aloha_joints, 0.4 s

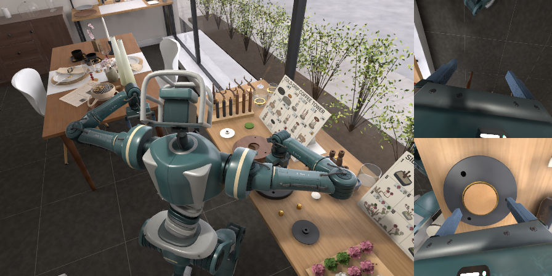R joints 86 81 -93 135 -95 85 0, 310 -299 79, 1 1 -100, 82 -58 0, 102. L joints 108 95 -82 133 -73 110 -102, 268 373 216, 1 0 -100, -60 80 0, 110. Torso joints 280. Base. Camera -576 -390 1053, 68 33 -66, 38 -92 -7
[1.888, 1.660, -1.426, 2.316, -1.273, 1.920, -1.786, 1.00, 1.508, 1.414, -1.620, 2.359, -1.658, 1.488, -0.006, 0.93, 0.280, 0.000, 0.000, 0.000]

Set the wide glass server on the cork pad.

[1.944, 1.660, -1.483, 2.317, -1.276, 1.923, -1.785, 1.00, 1.686, 1.413, -1.564, 2.221, -1.488, 1.614, 0.120, 0.93, 0.281, 0.000, 0.000, 0.000]
